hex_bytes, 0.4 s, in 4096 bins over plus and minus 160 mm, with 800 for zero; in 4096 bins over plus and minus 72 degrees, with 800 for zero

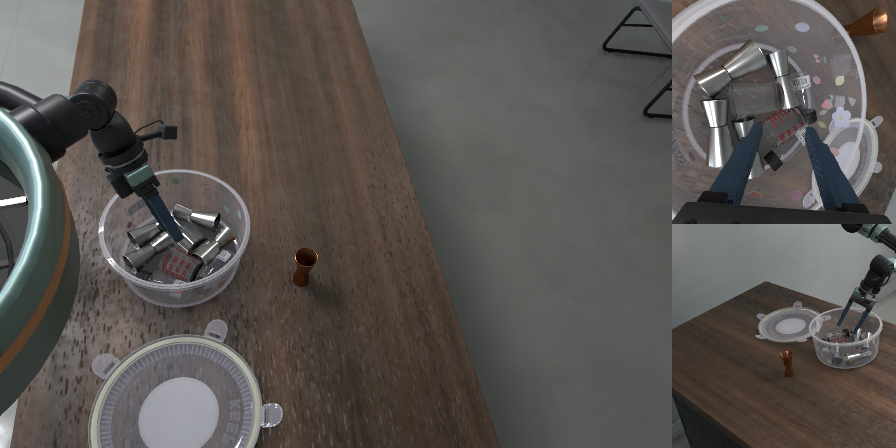R -163 760 491, 42 87 -27, 53 -48 -70, 50. Camera 1706, 14 81 57, 98 -17 0

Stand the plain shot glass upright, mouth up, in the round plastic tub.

8B87D77DB8187CC3F0600
